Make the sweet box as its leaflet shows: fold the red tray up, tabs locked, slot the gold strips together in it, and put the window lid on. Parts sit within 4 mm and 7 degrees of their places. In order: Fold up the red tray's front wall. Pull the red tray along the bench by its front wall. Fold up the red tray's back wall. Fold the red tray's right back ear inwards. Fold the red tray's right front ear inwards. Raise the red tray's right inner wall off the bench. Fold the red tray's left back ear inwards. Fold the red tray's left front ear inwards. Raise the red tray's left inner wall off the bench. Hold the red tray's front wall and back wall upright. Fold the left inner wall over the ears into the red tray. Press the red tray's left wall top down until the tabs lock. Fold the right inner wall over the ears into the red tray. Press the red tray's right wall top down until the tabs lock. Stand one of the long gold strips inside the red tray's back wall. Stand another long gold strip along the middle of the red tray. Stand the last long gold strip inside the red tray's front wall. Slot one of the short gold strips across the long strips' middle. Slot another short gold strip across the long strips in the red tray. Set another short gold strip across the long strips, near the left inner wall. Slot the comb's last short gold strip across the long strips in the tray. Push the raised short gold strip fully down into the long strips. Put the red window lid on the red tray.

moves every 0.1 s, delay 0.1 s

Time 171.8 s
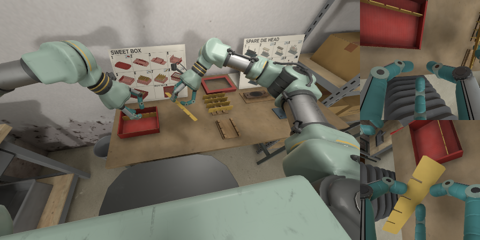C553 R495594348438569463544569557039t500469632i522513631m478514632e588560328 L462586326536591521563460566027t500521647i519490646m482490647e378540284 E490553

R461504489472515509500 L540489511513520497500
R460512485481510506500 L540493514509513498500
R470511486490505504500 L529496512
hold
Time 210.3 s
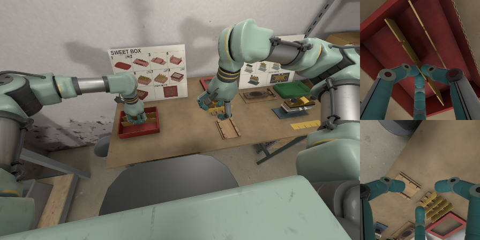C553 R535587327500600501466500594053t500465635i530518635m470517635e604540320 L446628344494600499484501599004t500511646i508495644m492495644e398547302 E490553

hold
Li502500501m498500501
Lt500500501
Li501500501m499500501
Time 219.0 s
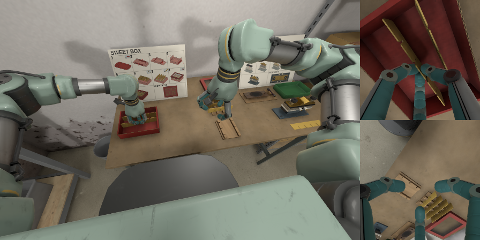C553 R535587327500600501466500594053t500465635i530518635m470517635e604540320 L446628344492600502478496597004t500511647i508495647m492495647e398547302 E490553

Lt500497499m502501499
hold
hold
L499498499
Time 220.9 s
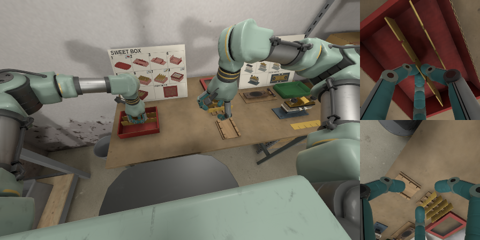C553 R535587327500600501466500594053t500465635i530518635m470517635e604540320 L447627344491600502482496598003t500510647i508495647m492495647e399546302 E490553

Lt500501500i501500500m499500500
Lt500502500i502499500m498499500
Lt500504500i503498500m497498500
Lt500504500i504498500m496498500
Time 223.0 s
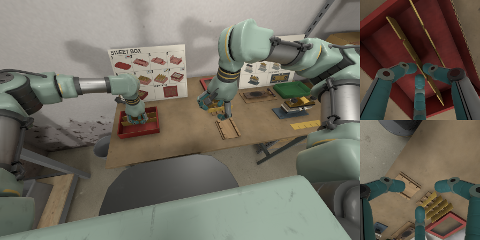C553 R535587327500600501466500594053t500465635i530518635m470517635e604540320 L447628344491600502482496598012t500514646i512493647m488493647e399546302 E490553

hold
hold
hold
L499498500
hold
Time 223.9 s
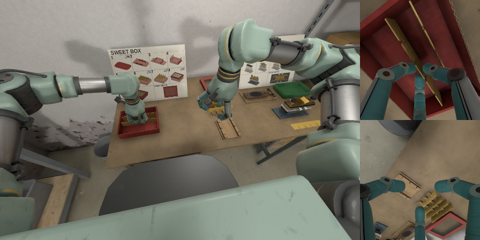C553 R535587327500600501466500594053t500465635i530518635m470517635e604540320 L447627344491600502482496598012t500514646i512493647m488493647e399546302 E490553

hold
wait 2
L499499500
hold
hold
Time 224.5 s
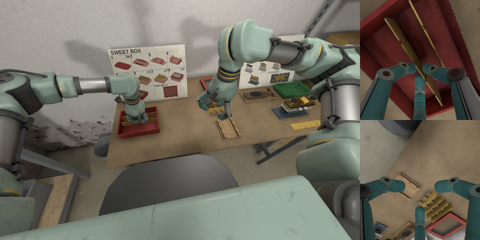C553 R535587327500600501466500594053t500465635i530518635m470517635e604540320 L446628345491600502482496598012t500514646i512493647m488493647e399546302 E490553

hold
L500498499
hold
L500498498
hold
L500499497
hold
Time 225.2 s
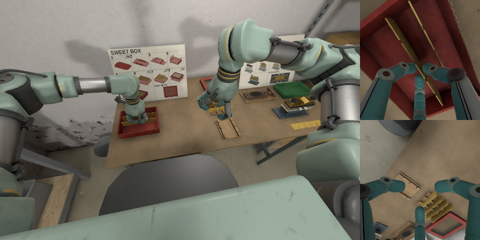C553 R535587327500600501466500594053t500465635i530518635m470517635e604540320 L447627345491600502482496598012t500514646i512493647m488493647e399546302 E490553

hold
hold
hold
hold
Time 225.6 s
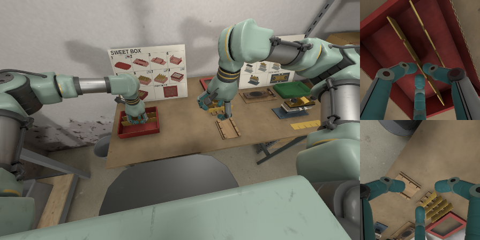C553 R535587327500600501466500594053t500465635i530518635m470517635e604540320 L447628344491600502482496598012t500514646i512493647m488493647e399546302 E490553

L500498498
hold
hold
hold
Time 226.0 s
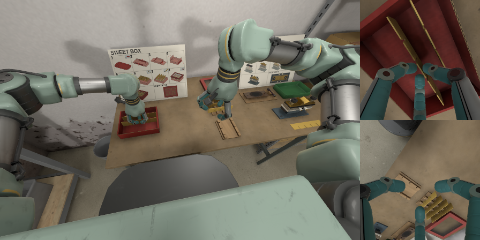C553 R535587327500600501466500594053t500465635i530518635m470517635e604540320 L447627344491600502482496598012t500514646i512493647m488493647e398546302 E490553

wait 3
L499499500
hold
hold
L500499499
hold
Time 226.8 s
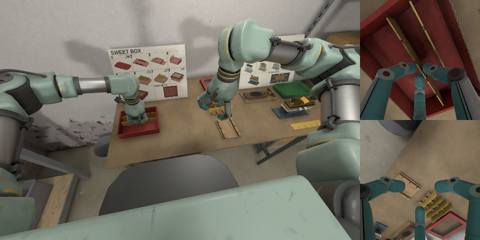C553 R535587327500600501466500594053t500465635i530518635m470517635e604540320 L446627344491600502482496598012t500514646i512493647m488493647e399546302 E490553

hold
hold
hold
L500499498
hold
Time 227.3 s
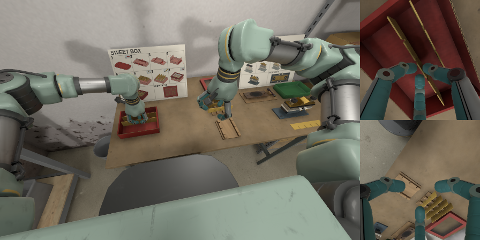C553 R535587327500600501466500594053t500465635i530518635m470517635e604540320 L447627344491600502482496598012t500514646i512493647m488493647e399546302 E490553

hold
hold
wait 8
L499498500
hold
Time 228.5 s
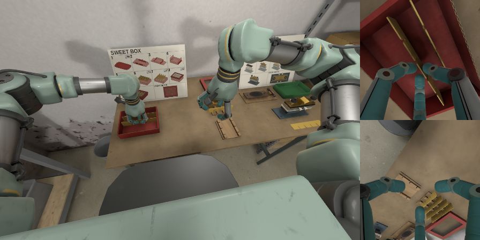C553 R535587327500600501466500594053t500465635i530518635m470517635e604540320 L447628344491600502482496598012t500514646i512493647m488493647e399546302 E490553

hold
L500499500
hold
hold
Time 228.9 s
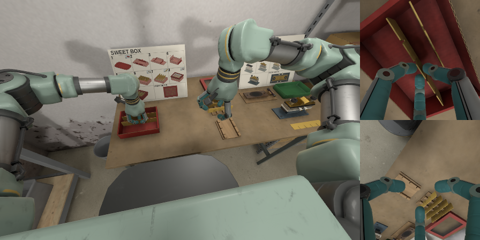C553 R535587327500600501466500594053t500465635i530518635m470517635e604540320 L447627345491600502482496598012t500514646i512493647m488493647e399546302 E490553

hold
Lt500503500i502499500m497499500
hold
Lm498499500
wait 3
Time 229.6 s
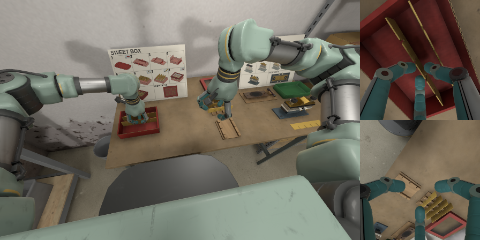C553 R535587327500600501466500594053t500465635i530518635m470517635e604540320 L447628345491600502482496598017t500517647i514492647m486492647e399546302 E490553

L500497499
L500495499
L499491499
L499486499
L499474498
L500465498
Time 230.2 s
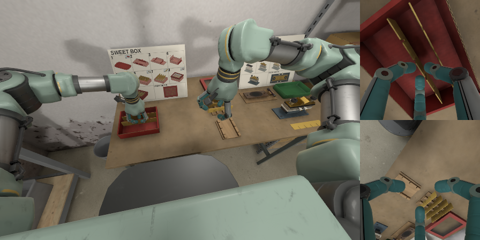C553 R535587327500600501466500594053t500465635i530518635m470517635e604540320 L446625345491600503482496598017t500517647i514492647m486492647e398544302 E490553

L500469498
L500481499
L500492499
hold
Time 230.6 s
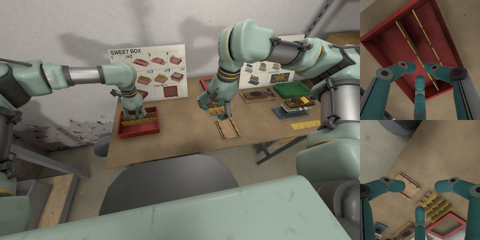C553 R535587327500600501466499594053t500465635i530518635m470517635e604540320 L446616345491600503482496598017t500517647i514492647m486492647e398539301 E490553

hold
hold
L500487498
L500476498
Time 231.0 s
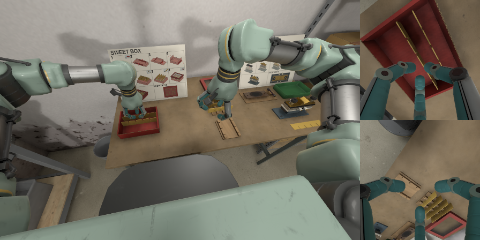C553 R535587327500600500466500594053t500465635i530518635m470517635e604540320 L447616345491600502482496598017t500517647i514492647m486492647e398538301 E490553

L500475499
hold
L499494499
hold
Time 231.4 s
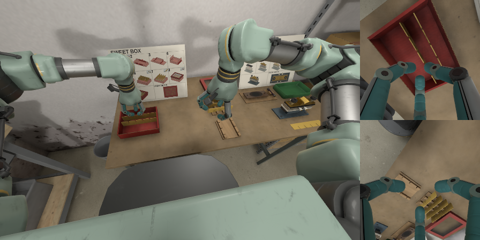C553 R535587327500600501466499594053t500465635i530518635m470517635e604540320 L447610345491600503482496598017t500517647i514492647m486492647e398534301 E490553

hold
hold
hold
B501495500
B502486500
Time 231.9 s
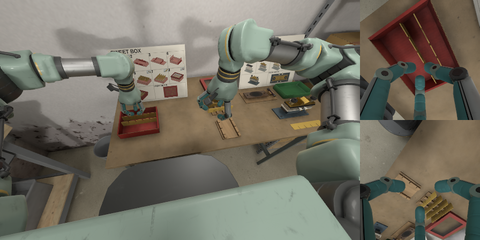C553 R535587327500600501466500594053t500465635i530518635m470517635e604540320 L446610345491600502482496598017t500517647i514492647m486492647e398534301 E490553

B503474500
B504464500
B505455500
B506447500
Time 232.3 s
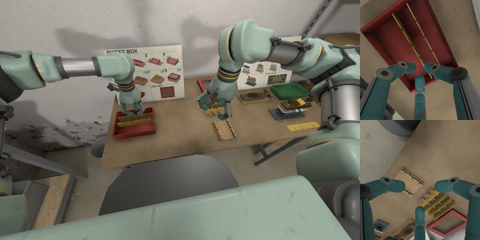C553 R536587327500600501466500594053t500465635i530518635m470517635e608541320 L447610345491600503482496598017t500517647i514492647m486492647e402534302 E490553

B507440500
B507435500
B507432500
B508431499
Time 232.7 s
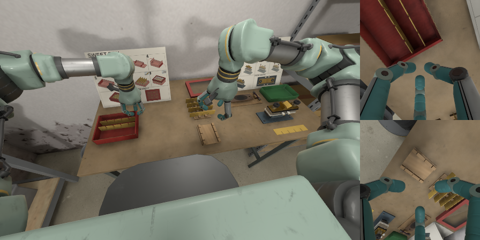C553 R535587327500600501466500594053t500465635i530518635m470517635e607540321 L447610345491600502482496598017t500517647i514492647m486492647e402534302 E490553

B508431499
B508434499
B507438500
B506444500
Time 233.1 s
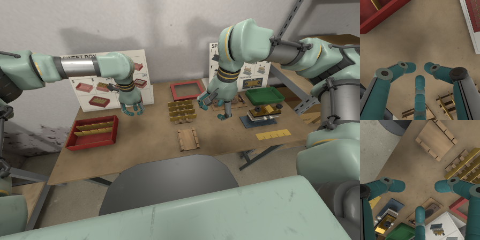C553 R535587327500600500466499594053t500465635i530518635m470517635e606540320 L446610345491600502482496598017t500517647i514492647m486492647e400534301 E490553

B505451500
B504460500
B504470500
B502481500
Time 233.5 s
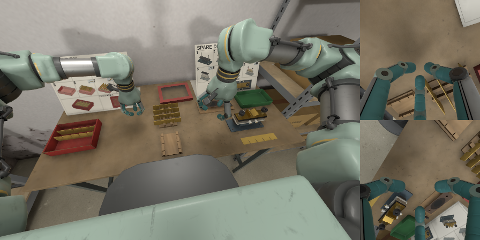C553 R534587327500600500466499594053t500465635i530518635m470517635e603540320 L446610344491600502482496598017t500517647i514492647m486492647e397534300 E490553

hold
hold
hold
hold
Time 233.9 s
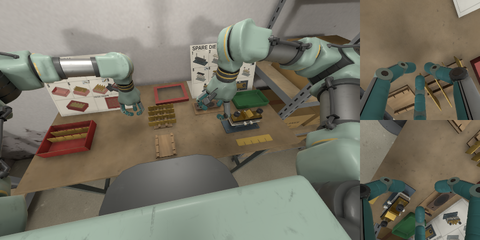C553 R534587327500600501466500594053t500465635i530518635m470517635e603540320 L446610344491600502482496598017t500517647i514492647m486492647e397534300 E490553

hold
hold
hold
hold
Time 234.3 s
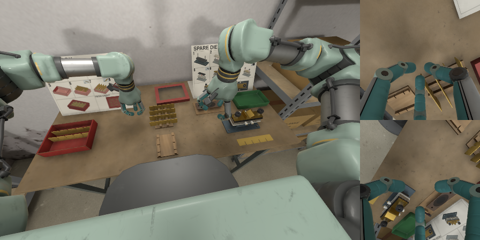C553 R535587327500600501466500594053t500465635i530518635m470517635e604540320 L446610345491600502482496598017t500517647i514492647m486492647e398534301 E490553

hold
E498500
E483499
E454497
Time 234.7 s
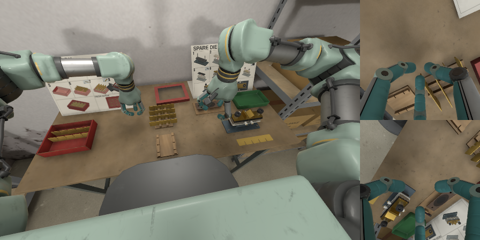C553 R535587327500600501466500594053t500465635i530518635m470517635e604540320 L446610345491600502482496598017t500517647i514492647m486492647e398534300 E490553

E418494
E386492
E366490
E363490
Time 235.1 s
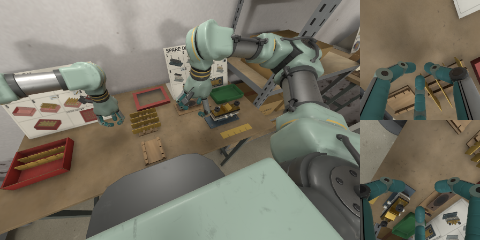C552 R503588332500600501438500578053t500465635i530518635m470517635e570541347 L413610321491600499452496588017t500517647i514492647m486492647e381535264 E472552

E377491
E407493
E444496
hold
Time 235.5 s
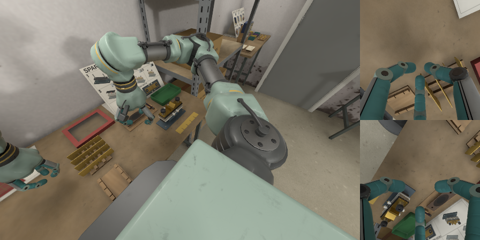C550 R455588321500600500408500540053t500465635i530518635m470517635e507541365 L381611269492600495416496555017t500517647i514492647m486492647e379535203 E444550

hold
hold
hold
hold
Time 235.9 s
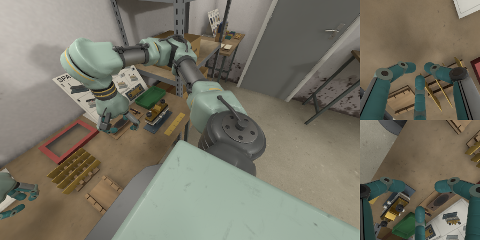C549 R449588318500600500406500535053t500465635i530518635m470517635e499542365 L379611261492600495413496550017t500517647i514492647m486492647e381536196 E440550

hold
R517510514500502500500t500502499i499499500m501499500 Lt500504500i504498500m496498500
R534521530500504500500i499499499m501499499
R549531544500506500500
R553534548500507500500m501500499
R554534548500507500500i500500499
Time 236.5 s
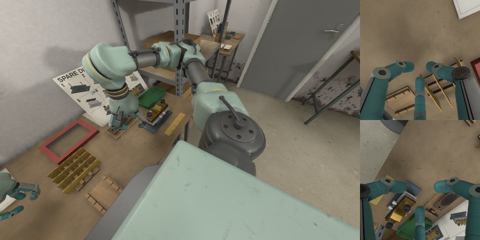C549 R460595327500600500408500539050t500467634i529517635m471516635e518548369 L379611261492600495413496550025t500521647i518490647m482490647e381536196 E440550

R553534548500507500500
R552535547500507500500
R550536545501506500500
R543540538501505499500
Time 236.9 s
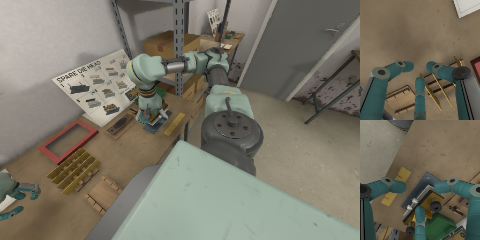C549 R476607343499600499411500546050t500467634i529517634m472517634e545554367 L378611261492600495413496550026t500521647i518489647m482490647e381536196 E440550

R534543530501504500500
R522545519
R513545511501502500500
R506544505
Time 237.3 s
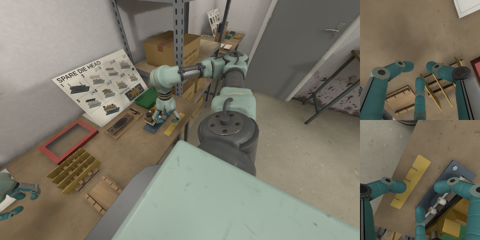C549 R486620352500600500413500550050t500467634i529517634m472517634e555554364 L378611261492600495413496550026t500521647i518489647m482490647e380536196 E440550

R503542501
R501530499
R501516498
hold
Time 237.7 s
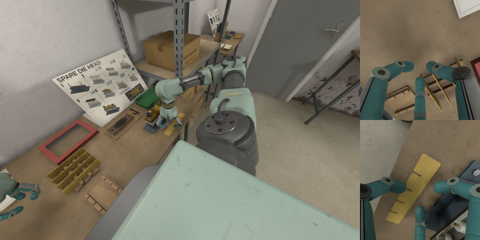C549 R488634354500600500414500550050t500467634i529517634m472517634e555558364 L378611261492600495413496550026t500521647i518489647m482490647e381536196 E440550

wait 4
R500498499
R499498499 L500499499
hold
hold
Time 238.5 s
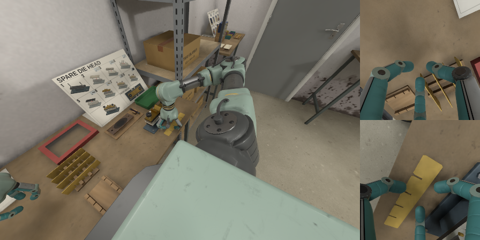C549 R487635354500600501414500550050t500467634i529517634m472517634e555558364 L378611261492600495413496550026t500521647i518489647m482490647e381536196 E440550

hold
hold
R502503498
R502507498499500500500
R503509498
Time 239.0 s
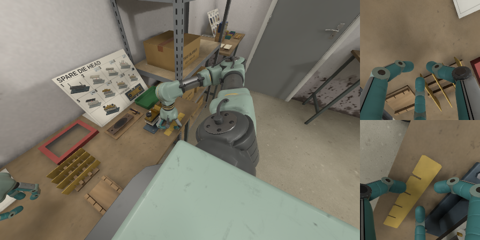C549 R488636354500600500414500550050t500467634i529517634m472517634e555558364 L378611261492600495413496550026t500521647i518489647m482490647e381536196 E440550

R501508498
R501505498 L500499498
hold
hold
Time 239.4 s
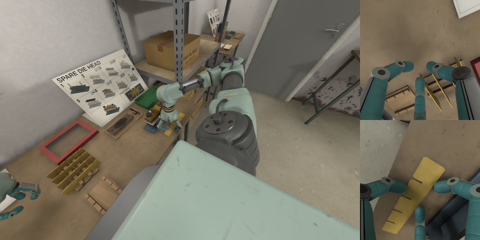C549 R488638354500600500414500550050t500467634i529517634m472517634e555559364 L378611261492600495413496550026t500521647i518489647m482490647e381536196 E440550

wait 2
Rt500504499i496497499m504497499
L501499499
hold
Rt500497501i499500500m501500500
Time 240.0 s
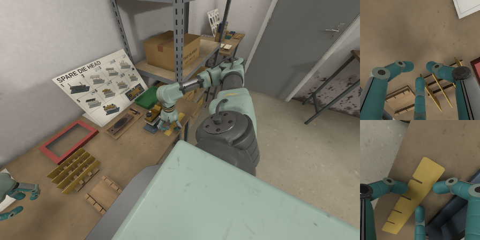C549 R488638353500600500414500550043t500470633i526515633m474515633e555559364 L378611261492600495413496550026t500521647i518489647m482490647e381536196 E440550

Rt500499500i496498498m503498498
Rt500501499i495497497m505497497
hold
Rt500503499i496498499m504497499
Ri497498499
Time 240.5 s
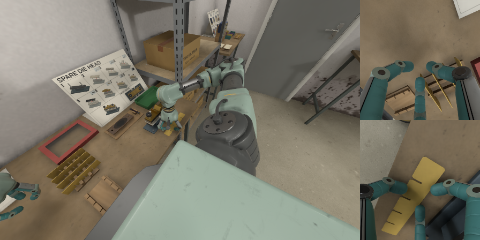C549 R488639353500600499414500550040t500469633i523514631m477514631e555559364 L378611261492600495413496550026t500521647i518489647m482490647e381536196 E440550

hold
R501497499t500503498i497498498
R500493499
R500489499
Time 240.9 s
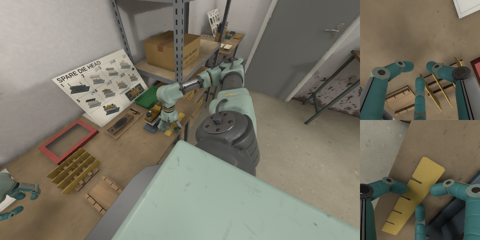C549 R488638353500600500414500550040t500469633i522514632m477514632e555559364 L378611261492600495413496550026t500521647i518489647m482490647e381536196 E440550

R500487499
R500481498
R500471499
R500468499
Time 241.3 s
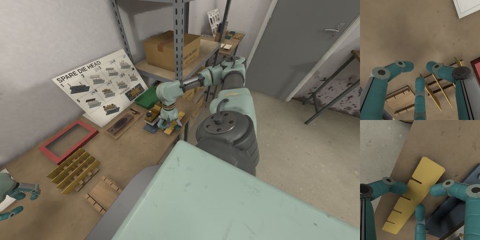C549 R488634353500600500414500550039t500469632i522514631m477514632e555558364 L378611261492600495413496550026t500521647i518489647m482490647e381536196 E440550

R501476499
hold
hold
hold
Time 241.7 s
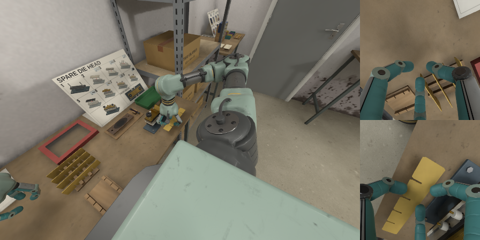C549 R488627353500600500414500550039t500469632i522514631m477514632e557556364 L378611261492600495413496550026t500521647i518489647m482490647e381536196 E440550

R500499499
R500495498 L501498499501501500500
R497476497499501500500 L506493498503507499500
R492455494498503501500 L511488497506515498500
R480445486493509501500 L516483497508521497500
